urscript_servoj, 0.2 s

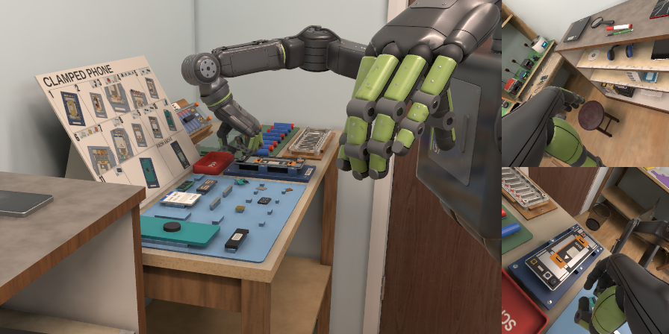R joints 104 54 -109 86 107 -113 -143, 419 -382 57, 13 -18 -98, -99 1 -13, 4, tips 17 33 107, 18 61 108, 7 43 74, -10 40 66, -21 39 60. L joints 168 80 -115 130 95 -115 73, 297 369 276, 0 1 -100, -83 -55 0, 96, tips 15 12 123, 21 -106 124, 4 -106 125, -13 -107 122, -28 -104 102. Torso joints 287. Base. Camera 439 792 388, -4 -96 -29, -100 4 1
servoj([1.8198, 0.9452, -1.8961, 1.5092, 1.8721, -1.9754, -2.5030]) # right
rq_move(245) # right
set_thumb([0.017, 0.033, 0.107]) # right
set_index([0.018, 0.061, 0.108]) # right
set_middle([0.007, 0.043, 0.074]) # right
set_ring([-0.010, 0.040, 0.066]) # right
set_little([-0.021, 0.039, 0.060]) # right
servoj([2.9376, 1.4000, -2.0155, 2.2651, 1.6500, -2.0111, 1.2755]) # left
rq_move(0) # left
set_thumb([0.015, 0.012, 0.123]) # left
set_index([0.021, -0.106, 0.124]) # left
set_middle([0.004, -0.106, 0.125]) # left
set_ring([-0.013, -0.107, 0.122]) # left
set_little([-0.028, -0.104, 0.102]) # left
set_torso([0.287])
set_base([0.000, 0.000, 0.0000])

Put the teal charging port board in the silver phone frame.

servoj([1.9247, 0.9075, -2.0322, 1.6301, 1.8289, -1.9080, -2.6465]) # right
rq_move(244) # right
servoj([2.9386, 1.3972, -2.0142, 2.2620, 1.6519, -2.0118, 1.2749]) # left
